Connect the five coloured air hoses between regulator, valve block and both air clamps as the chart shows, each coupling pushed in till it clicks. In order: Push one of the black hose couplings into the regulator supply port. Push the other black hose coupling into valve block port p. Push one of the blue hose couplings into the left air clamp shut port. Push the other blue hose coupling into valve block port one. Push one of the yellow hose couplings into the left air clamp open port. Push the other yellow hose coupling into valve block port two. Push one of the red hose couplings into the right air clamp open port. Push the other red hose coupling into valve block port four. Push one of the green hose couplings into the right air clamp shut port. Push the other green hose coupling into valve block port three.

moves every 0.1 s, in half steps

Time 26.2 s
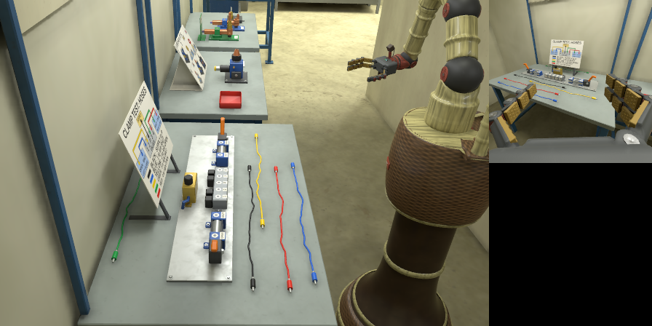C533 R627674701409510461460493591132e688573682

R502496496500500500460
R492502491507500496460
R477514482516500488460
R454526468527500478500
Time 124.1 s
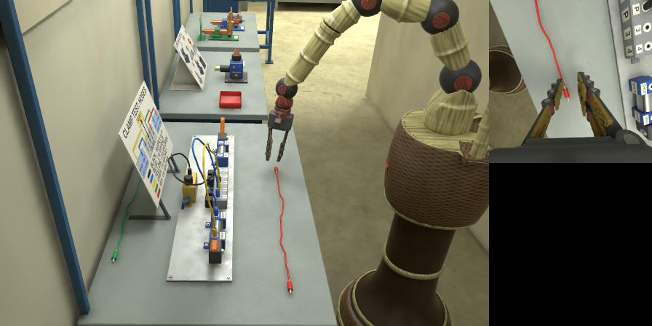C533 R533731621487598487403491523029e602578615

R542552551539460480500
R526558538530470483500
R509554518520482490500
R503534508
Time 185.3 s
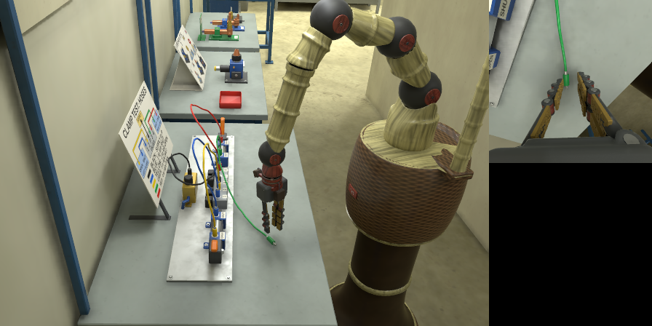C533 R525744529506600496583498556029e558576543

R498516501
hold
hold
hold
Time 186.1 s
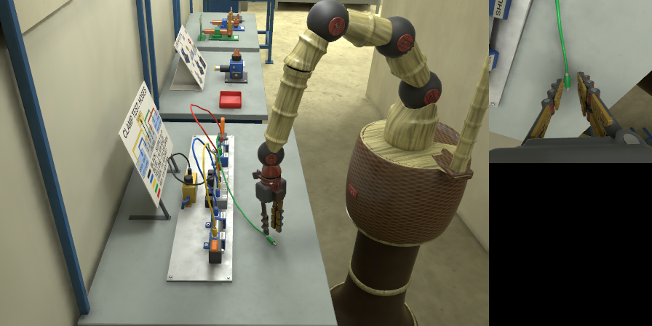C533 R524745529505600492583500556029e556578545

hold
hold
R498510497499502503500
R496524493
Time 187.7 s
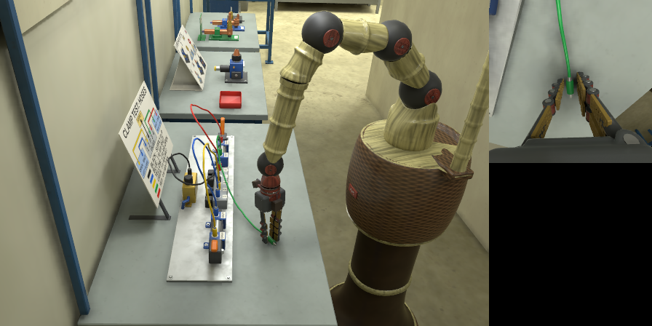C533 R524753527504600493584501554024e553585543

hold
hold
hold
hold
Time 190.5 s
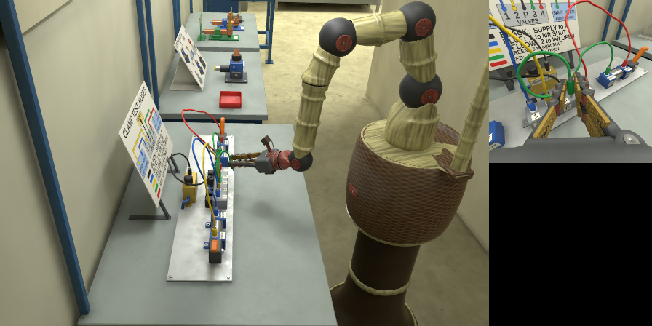C533 R492721593418531547549498587014e568594561

R447526548517488541500
R451530538513494532500
R457532530510498522500
R470526519506498513500
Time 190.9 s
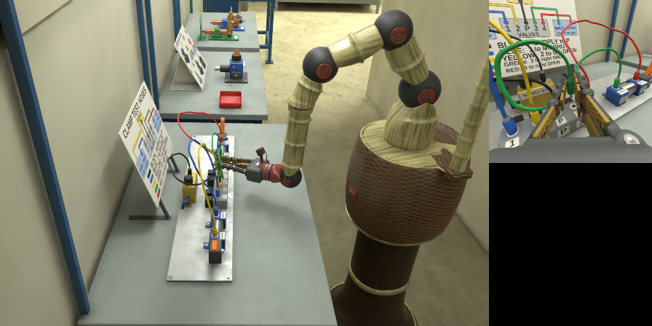C533 R481729601412509546546500589014e560617569

R487512509503498505500
R499498503501500502500
Re535514499
hold
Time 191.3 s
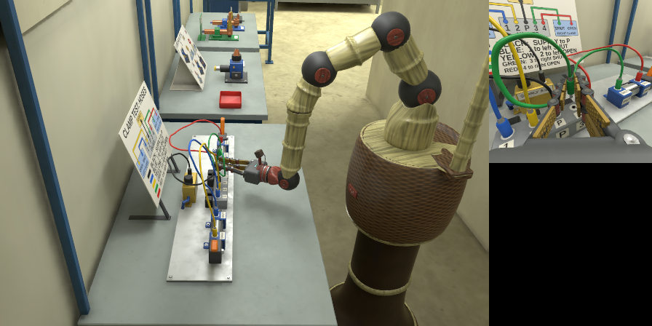C533 R480729601411508546546500589014e560621570

Re529514501
Re527512497
Re526512500
Re526512500
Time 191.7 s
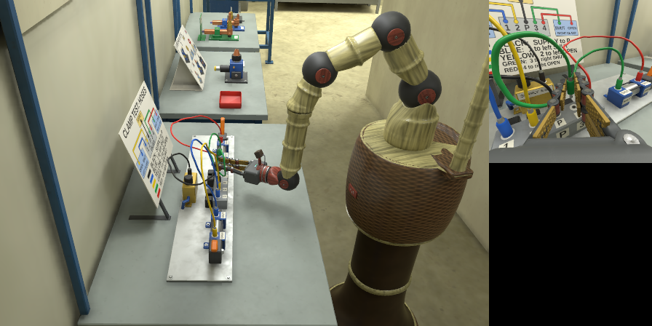C533 R480729601411508546546500589014e560621570

R504496500
hold
Re525512498
hold
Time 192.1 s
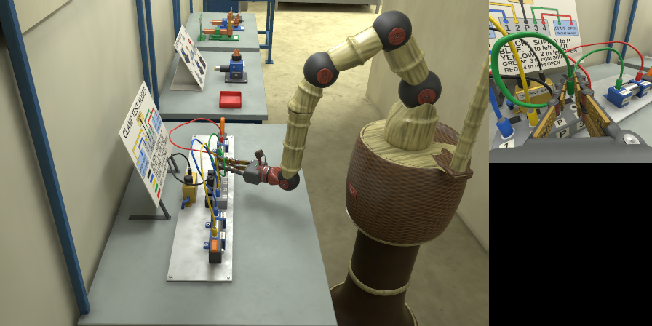C533 R480729601411507546546500589014e561622570

hold
hold
hold
R507512503
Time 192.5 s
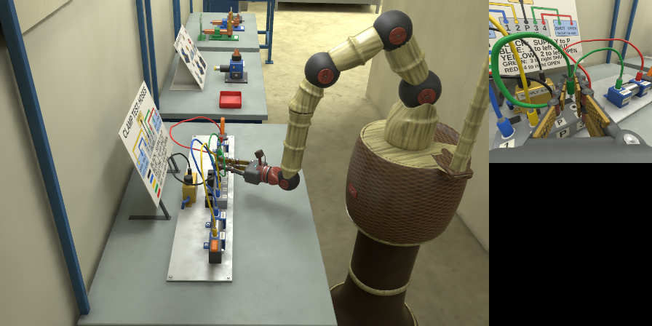C533 R480729601411508546546500589014e562622570

R513524506
R513526506
R507518503
R506516501
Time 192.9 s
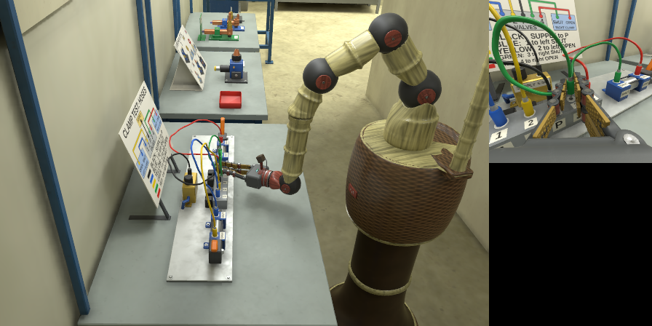C533 R482735602411507546546500589014e561627570

R503514501
R503508501
hold
hold
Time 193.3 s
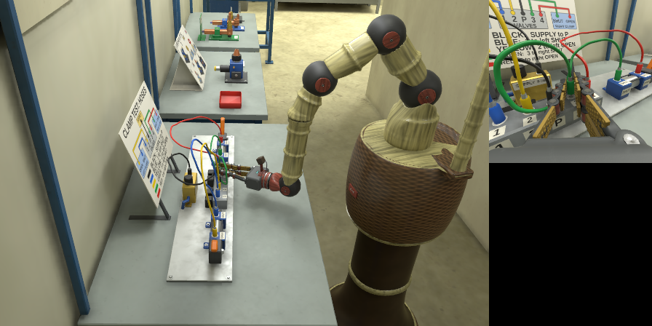C533 R482736602411507546546500589014e561629571

R504508500498500497500
R504514500
R506518498
R506516498
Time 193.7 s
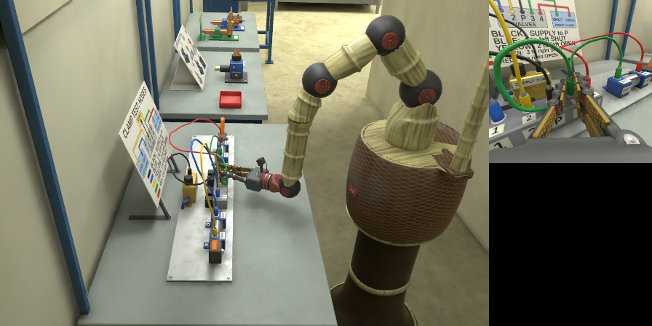C533 R482738602411506546546500589014e561630570

R506520498498500494500
R507524500
R507522500
hold
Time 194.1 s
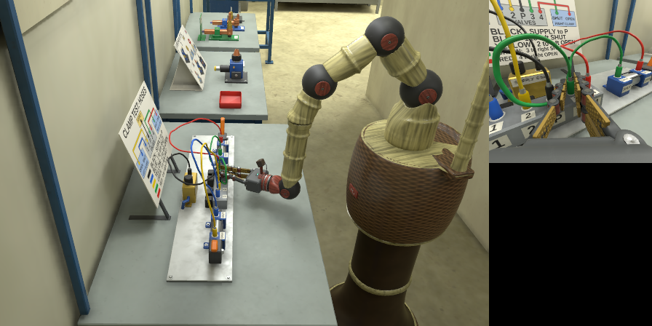C533 R482739602411506546546500589014e560632570

hold
R507510500e514502500
R507506500497500495500e514498500
R504500500498500497500e506496501
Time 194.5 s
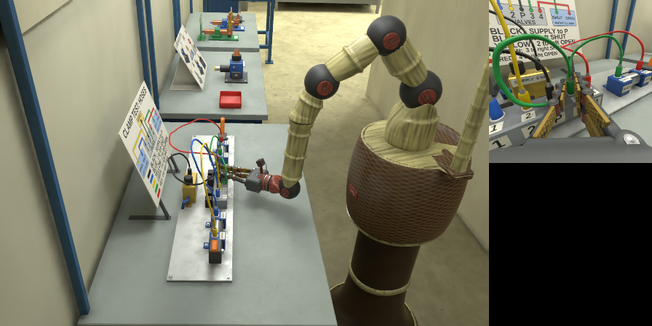C533 R482739602412507546546500589014e562632570

R504496500e503496501
R504494500499500498500
hold
hold
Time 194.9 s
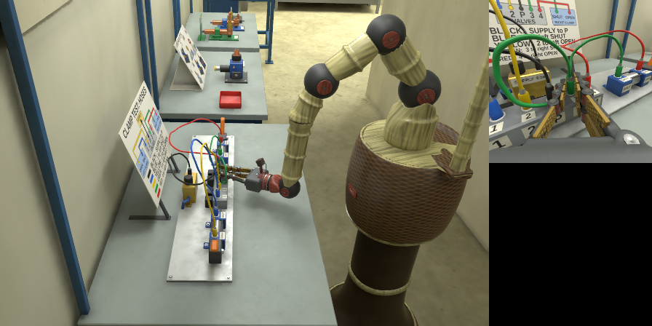C533 R482739602412508546546500589014e563631570

R504496500
R504496500500500500510
hold
hold
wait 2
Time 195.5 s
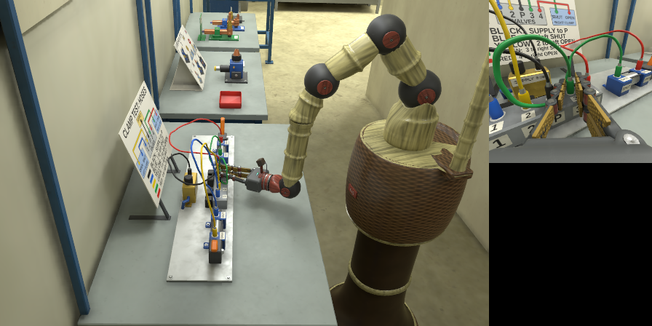C533 R482739602412508546546500589023e563631570

hold
hold
hold
hold
R522492490499500498500
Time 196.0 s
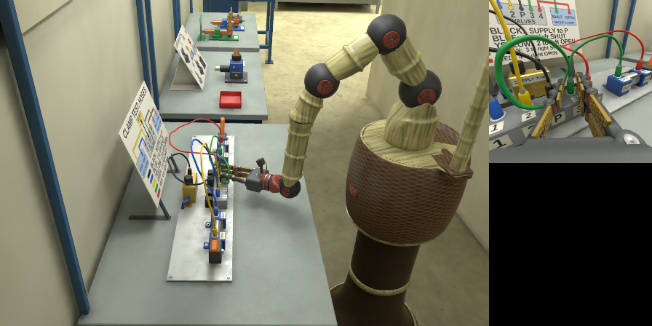C533 R482739602412508546546500589024e563631570

R545486478497500495500
R562472470491500482500
R568458469484500467540
R569442475481500462540
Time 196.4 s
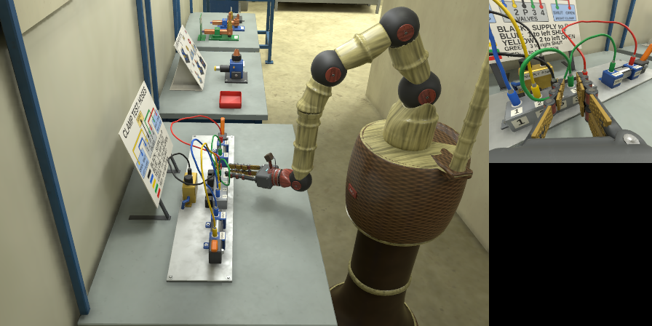C533 R493734596413522545546500589024e568615566

R574434482481500462540
R571424488483500466540
R569416494485502469540
R572414497486502471537
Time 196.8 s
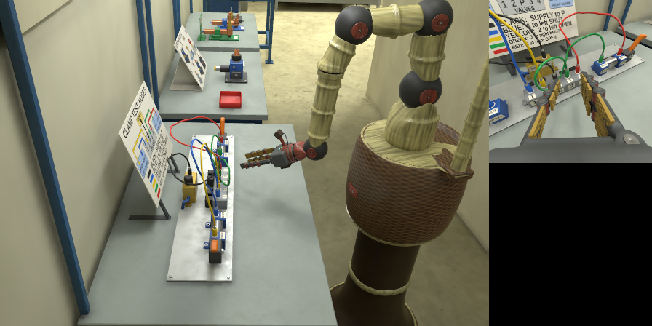C533 R508719593422548540546500589046e582583567

R573414499486500474500
R567420500487500475500
R553434502490500480500
R534456502494502487500
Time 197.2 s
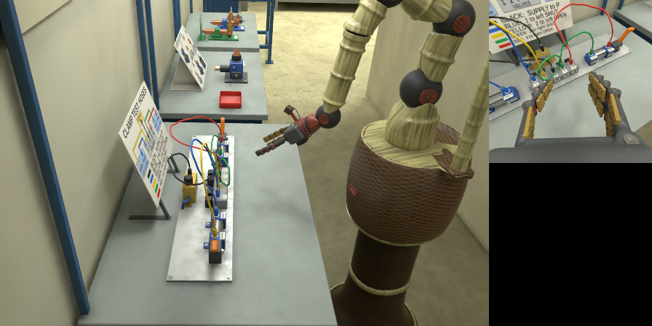C533 R522703592432564534545500589075e601559570

R514480500497502492500
R503494501
hold
hold
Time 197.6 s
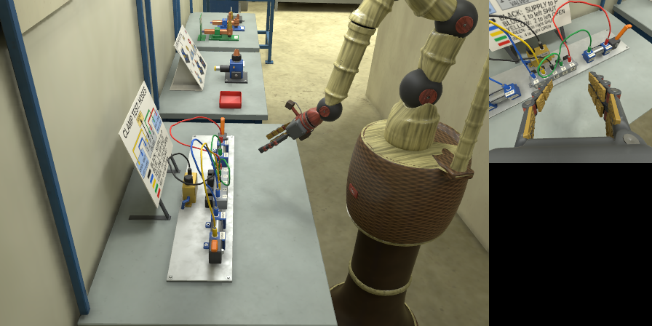C533 R524701592434567534546500589075e604556570

hold
hold
R504496502
hold
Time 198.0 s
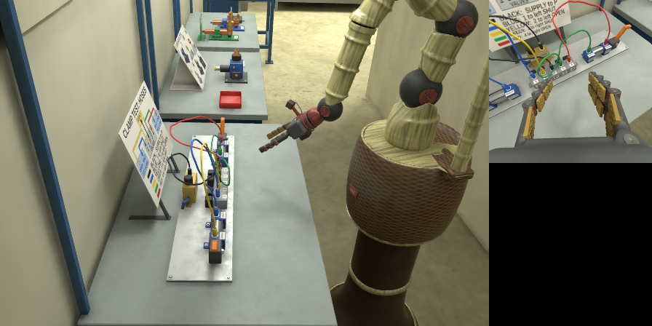C533 R524700592434567534546500589075e604556570

R502498503
hold
hold
hold
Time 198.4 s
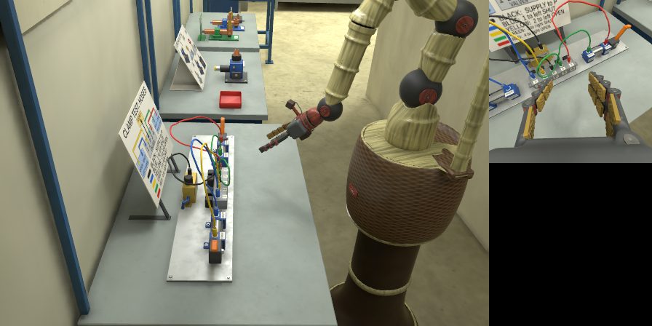C533 R524700592434567534546500589075e605556570

hold
hold
hold
hold
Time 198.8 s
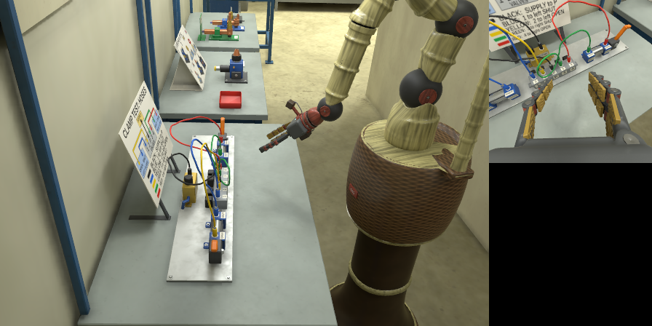C533 R524700592434567534546500589075e605556570

hold
hold
hold
hold
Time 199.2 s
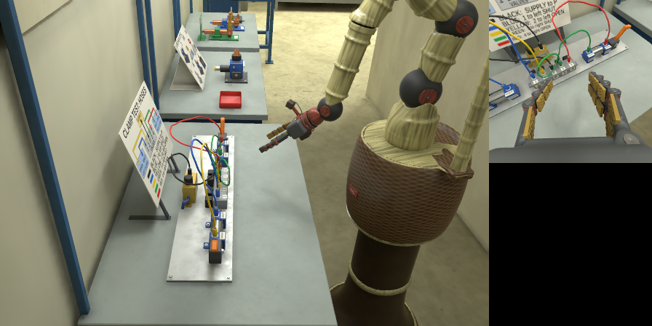C533 R524700592434567534546500589075e605556570

done
